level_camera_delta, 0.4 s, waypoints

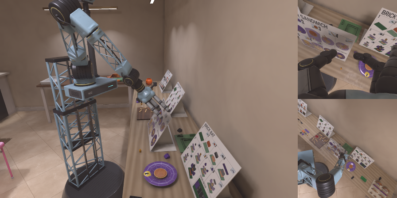R 44 455 1068, 55 81 21, 39 -2 -92, 47, tips 0 -43 169, 30 125 157, 0 27 160, -30 125 157. Base. Camera 792, -1 34 94, 100 2 0

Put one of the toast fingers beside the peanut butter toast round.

R491455623502475500479t500515489i500500501m500493500r500500501
